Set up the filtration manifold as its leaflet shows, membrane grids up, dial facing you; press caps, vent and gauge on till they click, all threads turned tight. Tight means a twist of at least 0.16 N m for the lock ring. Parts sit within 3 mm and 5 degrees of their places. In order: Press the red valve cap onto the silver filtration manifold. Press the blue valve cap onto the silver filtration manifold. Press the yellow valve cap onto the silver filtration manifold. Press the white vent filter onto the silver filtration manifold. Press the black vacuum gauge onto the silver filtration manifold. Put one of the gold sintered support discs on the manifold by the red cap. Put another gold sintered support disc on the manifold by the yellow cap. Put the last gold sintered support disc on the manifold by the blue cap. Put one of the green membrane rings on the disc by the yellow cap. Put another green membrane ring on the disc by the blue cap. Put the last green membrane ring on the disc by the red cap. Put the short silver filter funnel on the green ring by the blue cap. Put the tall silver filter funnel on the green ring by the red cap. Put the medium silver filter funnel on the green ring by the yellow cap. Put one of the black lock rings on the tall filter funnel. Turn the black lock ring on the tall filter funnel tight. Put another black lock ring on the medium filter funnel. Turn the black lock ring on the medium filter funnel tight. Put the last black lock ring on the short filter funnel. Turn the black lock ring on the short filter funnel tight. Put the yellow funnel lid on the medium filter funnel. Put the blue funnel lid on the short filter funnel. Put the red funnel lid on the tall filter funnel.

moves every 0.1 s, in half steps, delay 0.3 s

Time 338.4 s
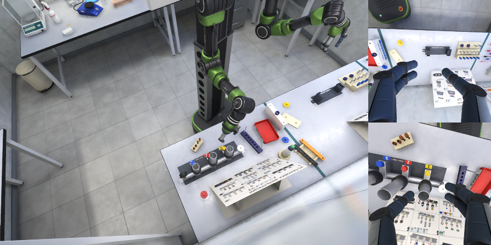C560 R535747364500600500573500568061t500460645i512538647m488538646e513706454 L678709471517598489592488537049t500533645i512468647m488468646e601706519

R614532588500448498500
R616532588502448498500
R616532588502446500500
R616532588502446498500
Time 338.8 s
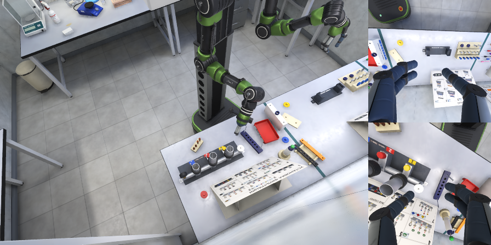C560 R553752377500600499552500586061t500460645i512538647m488538646e507705459 L678709471517598489592488537049t500533645i512468647m488468646e601706519

R616534588500448498500
R616532588500448498500
R618532589500448498500
R618532589502448498500
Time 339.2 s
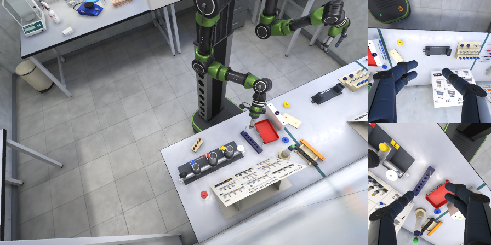C560 R571757391499600500525500597061t500460645i512538647m488538646e504705456 L678709471517598489592488537049t500533645i512468647m488468646e601706519

R618532587502448498500
R617532586502448498500
R618532587500448498500
R616532588500448498500
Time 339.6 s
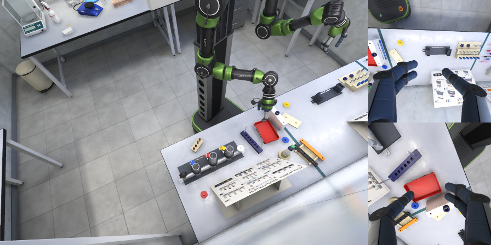C560 R589762404500600500498500600061t500460645i512538647m488538646e507706451 L678709471517598489592488537049t500533645i512468647m488468646e601706519

R616532588500448498500
R614534588500448500500
R615536586500448500500
R613544585500448500500
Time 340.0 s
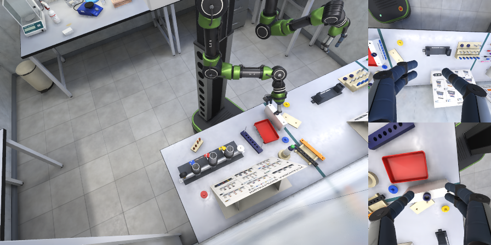C560 R607767417500600500470500595061t500460645i512538647m488538646e517706448 L678709471517598489592488537049t500533645i512468647m488468646e601706519

R609552583502448498500
R600564577502448498500
R588572566502448498500
R567576551500448498500
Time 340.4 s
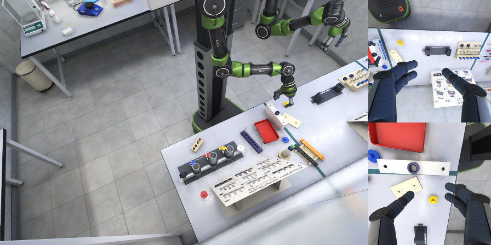C560 R625773431499600499445500583061t500460645i512538647m488538646e531705448 L678709472517598489592488537049t500533645i512468647m488468646e601706519

R545574536500448498500
R524564521500456498500
R510548508500466498500
R503530503500480498500
